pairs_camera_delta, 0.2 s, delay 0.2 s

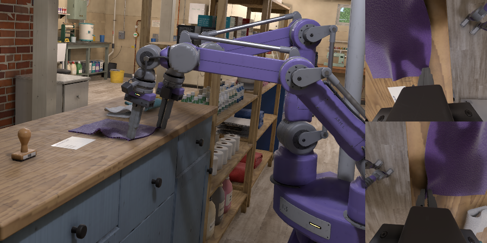R -70 10 1602, -25 93 27, -88 -34 33, 6. L -153 38 1433, -25 93 27, 89 33 -33, 0. Camera 1381, 8 -98 -20

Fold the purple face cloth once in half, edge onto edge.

R: position x=+0 y=+1 z=+0 rotation rx=-0.1 ry=+0.0 rz=-0.1 grip=-1 | L: position x=+7 y=+0 z=-4 rotation rx=-2.1 ry=+0.8 rz=-4.6 grip=+34
